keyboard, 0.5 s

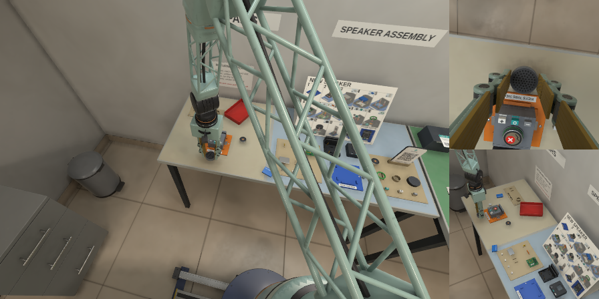R -71 843 580, 0 100 0, -98 0 22, 50. Base. Camera 901, 0 81 58, 100 0 0

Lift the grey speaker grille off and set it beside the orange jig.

> a1 f25 s6 x12
